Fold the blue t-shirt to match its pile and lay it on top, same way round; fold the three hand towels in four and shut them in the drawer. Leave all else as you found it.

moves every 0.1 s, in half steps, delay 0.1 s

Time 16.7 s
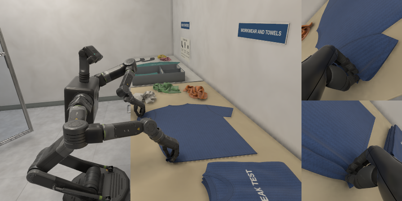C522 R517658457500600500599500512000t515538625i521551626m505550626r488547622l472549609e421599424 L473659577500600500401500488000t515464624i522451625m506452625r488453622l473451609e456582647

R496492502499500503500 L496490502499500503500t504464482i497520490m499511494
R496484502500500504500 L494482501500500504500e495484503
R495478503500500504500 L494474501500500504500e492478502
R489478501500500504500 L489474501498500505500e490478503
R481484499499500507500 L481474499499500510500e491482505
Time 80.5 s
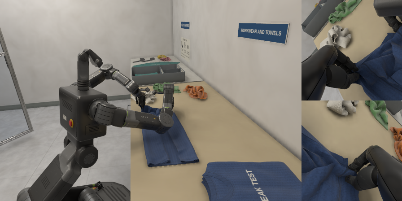C522 R522658596500600497502503600003t514536625i521553626m505554625r487548622l473549609e510636502 L477646595503600508469509405000t518461624i523447626m505453626r487453622l472451609e414584622

R508470493509508500500
R506464494509508500500
R505462493509506500500
R507462492509508500500
R506464494509508500500
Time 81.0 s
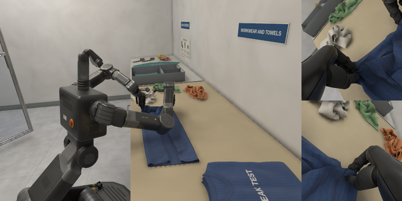C522 R525650595500600505509495599002t514536625i521552626m505554625r487547622l473549609e512635499 L478646594503600508469509405000t518461624i523447626m505453626r487453622l472451609e414584622

R507466496508508498500
R503476496
hold
hold
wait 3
R500480491504500500500 L499480489504500498500
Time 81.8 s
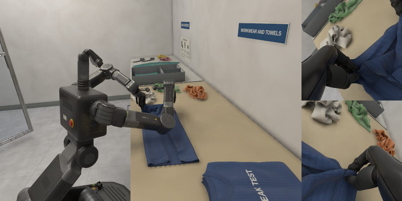C522 R526646594501600509512491599002t514536625i521552626m505555625r487547622l473549609e512635498 L478646594503600508469509405000t518461624i523447626m505453626r487453622l472451609e414584622

R502462483507502501500 L498462480507500496500e512474480
R504450475509502500500 L499450473510500497500e513454470
R504450475508502498500 L500452475508500498500e511444466
R504450477508504498500 L501452477508500498500e509450466
R503452480508504498500e509488484 L501454477508500498500e506450465
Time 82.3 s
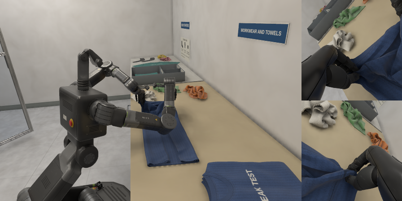C522 R527636590502599515514485598002t514536625i521552626m505555626r487547622l473549609e514633494 L478636590505599514470515406000t518461624i523447626m505453626r487453622l472451609e417573615

R505452479509502500500e507486480 L500452475508500498500e504446461
R502452478509502500500 L498452476507500496500e501452465
R500472484 L496472484
R498488496502500499500 L498488496
hold
